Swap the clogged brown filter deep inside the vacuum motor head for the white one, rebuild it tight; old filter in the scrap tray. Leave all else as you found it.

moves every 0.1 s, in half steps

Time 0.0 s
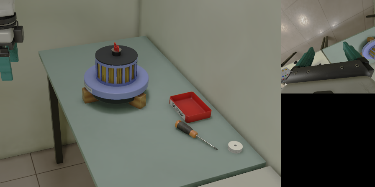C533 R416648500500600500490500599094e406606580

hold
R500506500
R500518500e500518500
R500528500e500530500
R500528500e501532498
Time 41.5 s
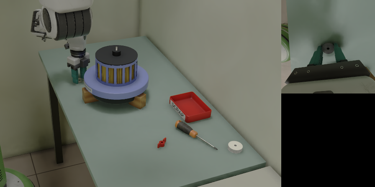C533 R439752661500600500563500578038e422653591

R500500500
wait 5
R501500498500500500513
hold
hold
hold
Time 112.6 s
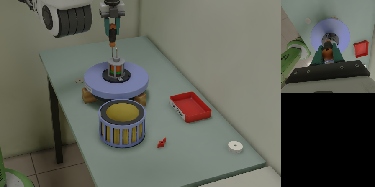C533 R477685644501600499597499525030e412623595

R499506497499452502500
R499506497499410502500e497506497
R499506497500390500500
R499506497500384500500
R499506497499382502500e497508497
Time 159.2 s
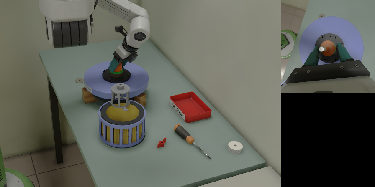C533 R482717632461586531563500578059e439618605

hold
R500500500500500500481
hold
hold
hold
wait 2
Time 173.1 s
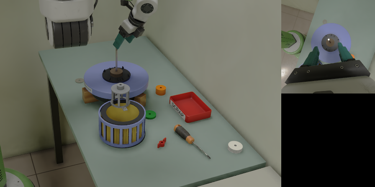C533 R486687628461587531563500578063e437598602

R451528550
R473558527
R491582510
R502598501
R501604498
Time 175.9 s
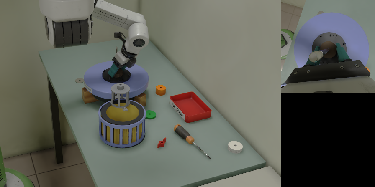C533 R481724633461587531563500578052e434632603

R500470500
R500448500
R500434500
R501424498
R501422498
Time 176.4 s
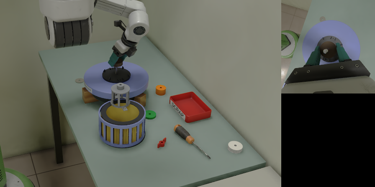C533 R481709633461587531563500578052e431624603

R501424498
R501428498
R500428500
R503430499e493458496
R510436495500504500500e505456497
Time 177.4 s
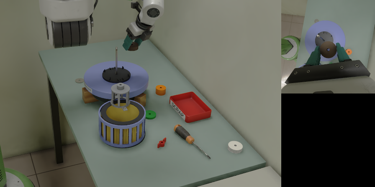C533 R500691627468587538577500564052e439611605

R593544470500528500500
R591546470500528500500
R589550469501528498500
R589552469501526498500
R587554469500526500500
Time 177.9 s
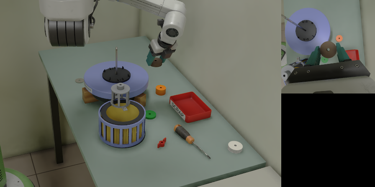C533 R524704619478587545590500544052e460620606

R587556471500526500500e578534491
R586558472501526498500
R584560472501526498500
R582564471498524499500
R578566472500522500500
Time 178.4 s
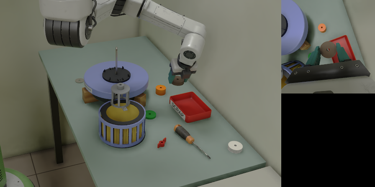C533 R547721611489587548598501522052e480631602

R570568476501522498500
R559566479501518498500
R535556488501510498500
R514542494
R503522499500502500500
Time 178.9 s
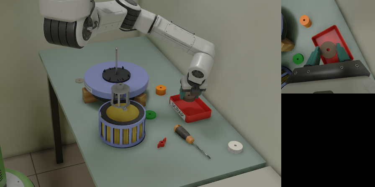C533 R557735607495587550599500511052e491643596

Re504496499
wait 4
R500498500
hold
R500498500
hold
hold
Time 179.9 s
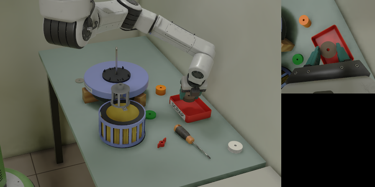C533 R557735607495586550599500511052e492642596

R500502500
R505514504
R512530508
R511550505
R504562501
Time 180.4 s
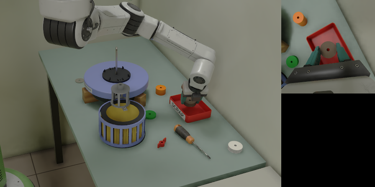C533 R559743609494587550599500511052e494646593

R498550499
R500530500
R500514500
hold
hold
hold
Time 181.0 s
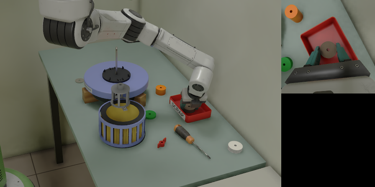C533 R559749609495586550599500511052e495651591

R500500500498500499511
hold
R500500500500500500500
hold
hold
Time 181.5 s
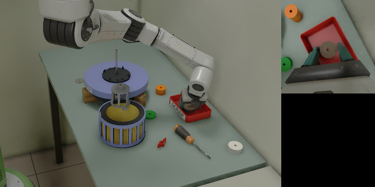C533 R559749608495587550599500511063e495651591

hold
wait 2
R500482500500500500503
R500464500
R501448498
R505442489500502500500
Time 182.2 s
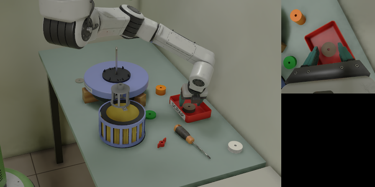C533 R559743608495587550599500511063e494648593

R521448467500508500500e515464505
R535458442500514500500
R545470422500520500500
R550478415500522500500
R553486412500522500500
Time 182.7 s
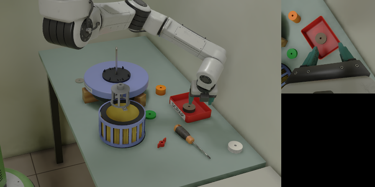C533 R569732592502587550600500497066e501641591

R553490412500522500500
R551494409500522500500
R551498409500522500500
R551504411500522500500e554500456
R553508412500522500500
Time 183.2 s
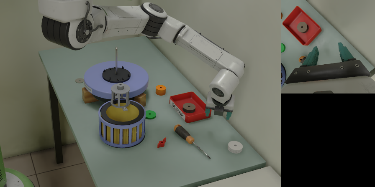C533 R582731568512587549597500476066e515642581

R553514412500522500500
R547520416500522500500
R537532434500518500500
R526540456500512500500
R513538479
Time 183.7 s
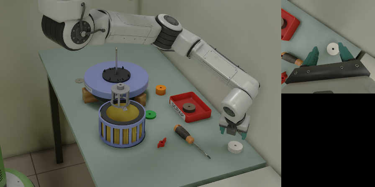C533 R594738549520587546592501460066e525647567

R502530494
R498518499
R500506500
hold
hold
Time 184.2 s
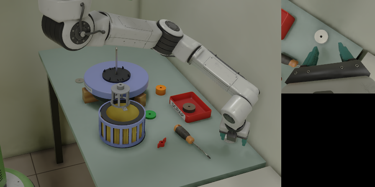C533 R594743548520587546591500460066e526650565

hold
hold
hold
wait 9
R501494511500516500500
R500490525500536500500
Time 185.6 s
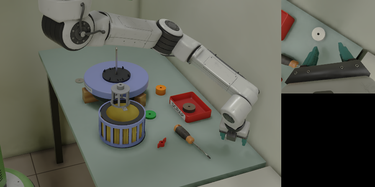C533 R594742549522587545590500456066e525649567

R501490544498562499500e456464568
R500496554498582499500e442458578
R500498559500586500500
R498504552500578500500
R499508537499556497500
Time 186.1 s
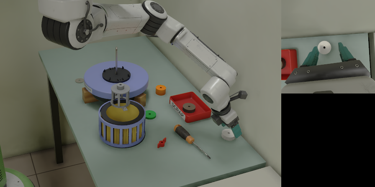C533 R594741562545587521542500409066e512640584

R499508523499532497500
R500504508500516500500
hold
hold
hold
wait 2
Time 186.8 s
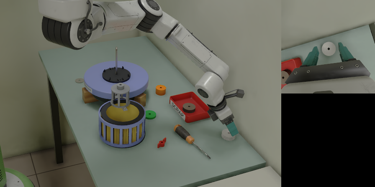C533 R594742565548586514527500404066e509639587

hold
R501502498
hold
R498502499
hold
R500500500
R500502500
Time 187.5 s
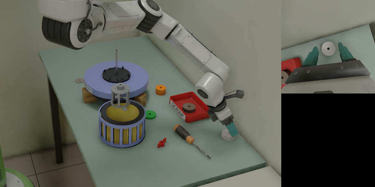C533 R594743565548586514527500404066e509639586

R500516500
R501532503
R501534503
R499528502
hold
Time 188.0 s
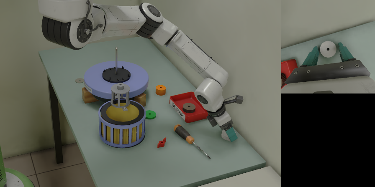C533 R594749565548586514527500404066e510644584

R498504499
hold
hold
R500500500
Re493512502
Re479526506
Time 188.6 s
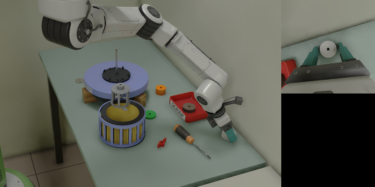C533 R594750565548586514527500404066e509646584

R500500500e475532507
Re484520503
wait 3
R500500500500500500481
hold
hold
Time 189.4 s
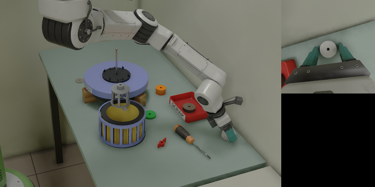C533 R594750565548586514527500404066e506650585

hold
hold
hold
hold
hold
R497494501500498500493
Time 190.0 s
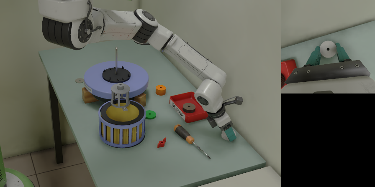C533 R594750565548586514527500404051e506650585

R492480504500496500504
R481462513500490500500
R459446529500476500500
R438438544500464500500
R426438550500458500500
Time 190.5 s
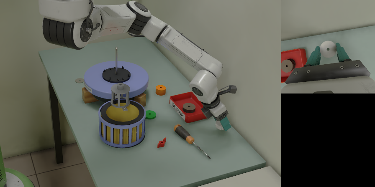C533 R586739571546586521543500410051e498644592

R419442552499454502500
R416442555499452502500
R414444555500452500500
R413446557500450500500
R413448557499450502500
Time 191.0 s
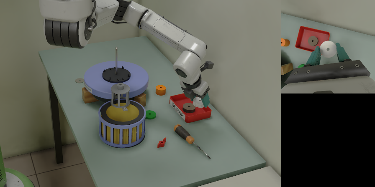C533 R563724585533586538577499436051e481636601

R411448556501450503500
R412450554501450503500
R410452554499450502500
R409452555500450500500
R409452555500450500500
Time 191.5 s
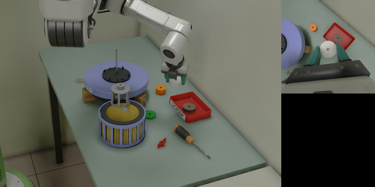C533 R540710600512587549597499477051e463629606

R410452554499450502500
R409454551499450502500
R409454551500450500500
R409456551500448500500
R408456553499448502500e441470494
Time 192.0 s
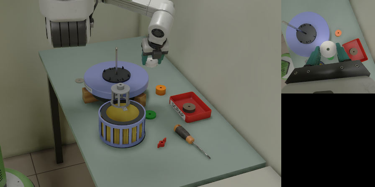C533 R515698614489587548597499524051e445622606

R407458550499450502500
R409460551502450501500
R407464550502448501500
R409470549499448502500
R419480544499456502500
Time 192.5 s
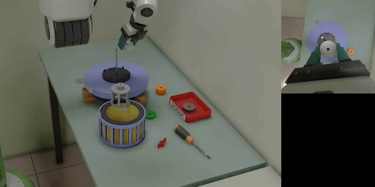C533 R490688628467587537575500566051e429617603

R439494533500466500500
R467512519500480500500
R487524507
hold
R500506500
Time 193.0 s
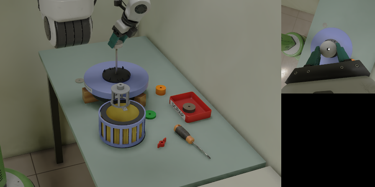C533 R481690633461587531563500578051e425619601

hold
hold
hold
R503500499
R503502499
R502506501
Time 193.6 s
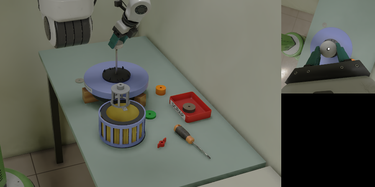C533 R482691633461587531563500578051e425619601

R500510500
R500512500
R500510500
R500510500e502502501
R500512500e502502501
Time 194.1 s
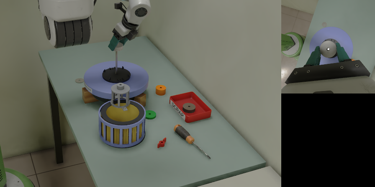C533 R482693633461587531563500578051e426620602

R500514500e502504501
R500514500
R500514500
R500512500
hold
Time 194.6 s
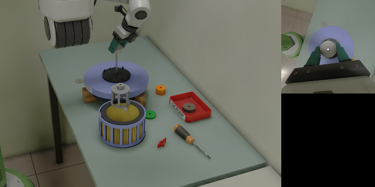C533 R482696633461587531563500578051e426622602

hold
R501522498
R501542498
R500560500
R500572500
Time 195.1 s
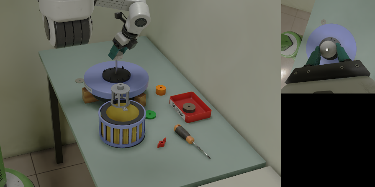C533 R482705633461587531563500578051e427626602

R501580498
R501580498
R501572498
R501560498
R501544498
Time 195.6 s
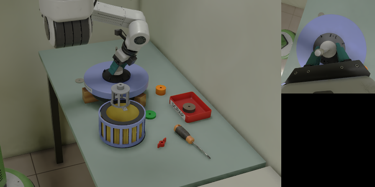C533 R482722633461587531563500578051e430637601

R501530498
hold
R500508500
hold
hold
R500500500500500500500
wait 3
R500500500500500500512
hold
hold
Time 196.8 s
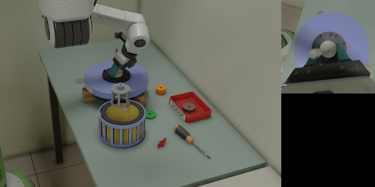C533 R482724633461586532563500578053e430639601

hold
hold
hold
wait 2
R500486500
R500468500
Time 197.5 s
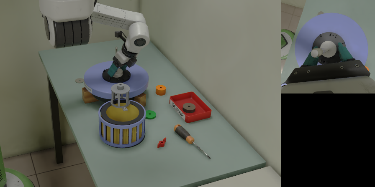C533 R482722633461586532563500578063e430638601

R500438500
R501416498
R500402500
R500400500
R500406500
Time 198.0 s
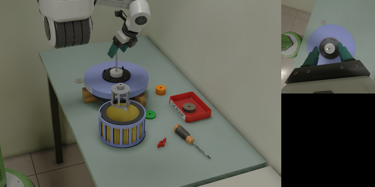C533 R482698633461586532563500577063e427626602

R501420496
R516444482
R534466465
R552494447
R563516434
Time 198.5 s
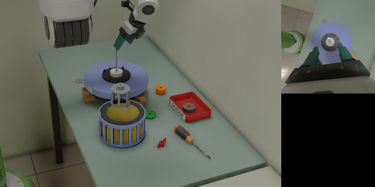C533 R490688624461586532563500578063e431620603

R566534430
R563546434
R559556439e592466514
R556564442
R550568448501498498500
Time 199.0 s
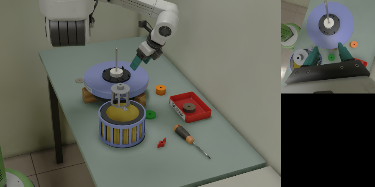C533 R506703607461586532563500578063e452622606

R545580451
R538584459
R532592466
R527596475
R519596481e537558482
